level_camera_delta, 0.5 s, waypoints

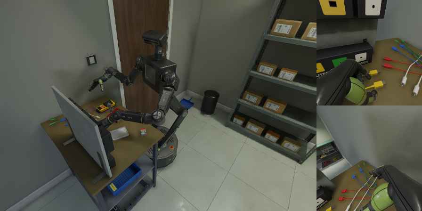R -522 703 1141, -8 63 -77, -99 1 11, 96, tips 15 -12 123, 21 106 124, 4 106 125, -13 107 122, -28 104 102. L -432 864 872, -42 78 47, 75 1 66, 18, tips 15 -24 124, 15 -70 125, 6 -43 74, -10 -40 66, -22 -39 60. Base. Camera 909, 2 60 80, 100 -3 0

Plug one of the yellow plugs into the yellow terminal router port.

R500500500500500500500t500500500i500500500r500500500l500500500 L477532515500502500501t500500500i500500500m500499500r500500500l500500500 B500500500
